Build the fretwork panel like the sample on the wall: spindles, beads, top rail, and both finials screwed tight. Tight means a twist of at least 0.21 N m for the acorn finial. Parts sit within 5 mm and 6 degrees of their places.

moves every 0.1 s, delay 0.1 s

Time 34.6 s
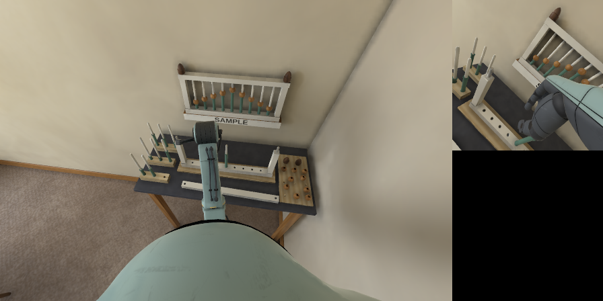C554 R479667375500600506495494600015t519533648i521580650m508553586r487548579e498665275 E491553

R446499493m500500503
R446499493
R446498493500500501500
R446499492
R446499493
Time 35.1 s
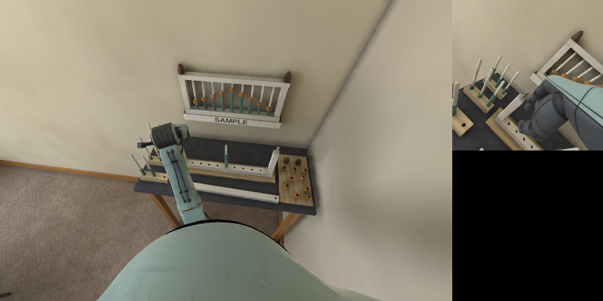C554 R449667371500600506495494600015t519533648i521580650m508553589r487549579e486664275 E491553

R446498493
R446499493
R447500493
R450500493
R462504495
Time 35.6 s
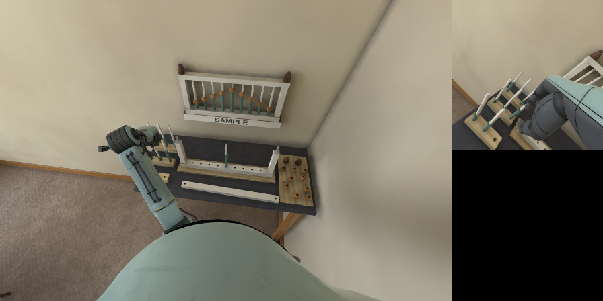C554 R419667366500600506495494600015t519533648i521580650m508553589r487549579e472659277 E491553

R476509497
R490507498
hold
hold
hold
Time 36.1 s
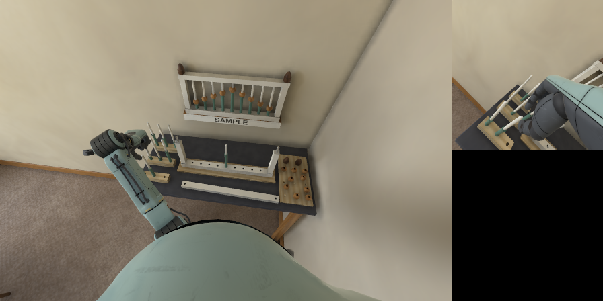C554 R410669365500600506495494600015t519533648i521580650m508553589r487549579e466657277 E491553

R500507502i500498500
R499515503t500504500i500495500
R500518502i500495500
R500516500i500495500
R500512500t500503500i501495500
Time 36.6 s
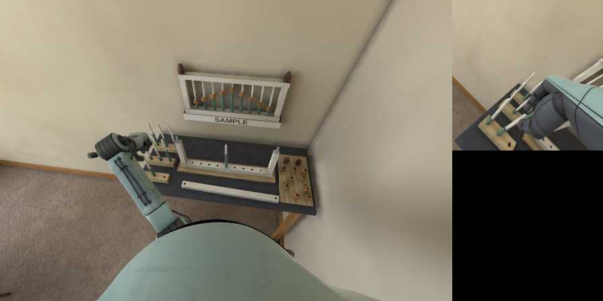C554 R410675366500600506495494600009t519536648i521575650m508553589r487549579e468658276 E491553

R500508500i501495500
Rt500503500i501495500
R500501500t500503500i500495500
Rt500503500i500495500
Rt500503500i501494500
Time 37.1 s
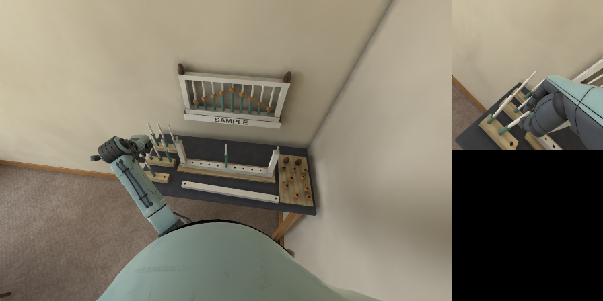C554 R410678366500600506495494600001t520540648i522568651m508553589r487549579e469659275 E491553

Rt500499500i500498499
Rt501504499i501495498m500500499r500500499
Rt501509498i501493497m500500496r500500496
Rt501511497i501491497
R500499500m500500496r500500496
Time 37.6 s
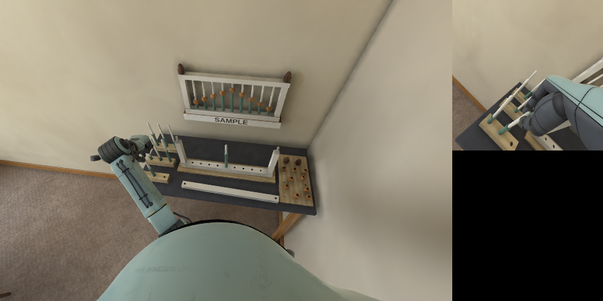C554 R410678366500600506495494600000t520541648i522565650m508553587r487549577e469659275 E491553

R500493500t501510497i502490496m500500496r500500497
R500486500m500500496r500500497
R500481500i502490497m500500496r500501497
R501478500
R503479500m500500496r500501497
